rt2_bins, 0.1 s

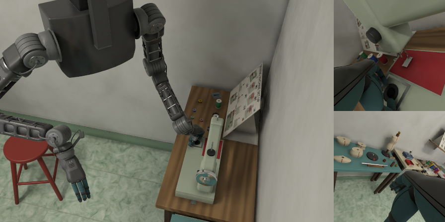R 373 -258 269, 0 0 -100, 100 -1 0, 96, tips 15 -12 123, 21 106 124, 4 106 125, -13 107 122. L 266 384 46, 1 2 -100, 26 -97 -1, 20, tips 16 -21 106, 17 -71 107, 6 -43 72, -10 -40 63. Base. Camera 1165 -375 1355, -62 39 -68, 52 85 2

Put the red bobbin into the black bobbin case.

0 128 128 128 128 128 128 0 128 128 128 128 128 128 128 128 128 128 128 128 127 129 132 128 128 128 183 128 128 128 128 128 128 128 128 128 128 128 128 128 128 128
